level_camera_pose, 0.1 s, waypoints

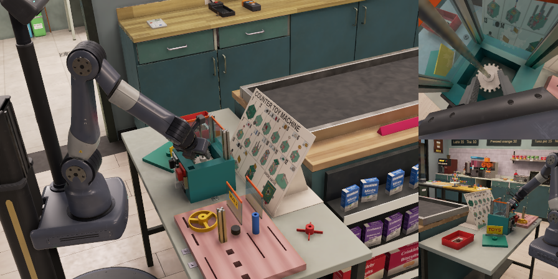R -91 890 1452, 26 77 58, 91 0 -41, 42. Base. Camera 1805, -4 50 87, 100 7 0
R477722613526577558591500459042 B500500500

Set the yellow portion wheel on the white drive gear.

R476718610526577559592500460042 B500500501
